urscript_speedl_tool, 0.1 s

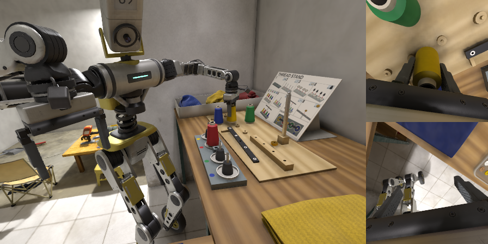R -232 170 305, 0 100 0, -61 0 -79, 110. L 253 330 947, 0 100 0, -60 0 -80, 49. Base. Camera 1208, -3 35 93, 100 9 0

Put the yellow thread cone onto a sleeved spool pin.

speedl(in_tool([0.000, 0.000, 0.000, 0.00, 0.00, 0.00]), a=5) # right
rq_move(0) # right
speedl(in_tool([-0.007, 0.100, -0.157, 0.00, 0.00, 0.00]), a=5) # left
rq_move(164) # left
set_base([0.000, 0.000, 0.00])
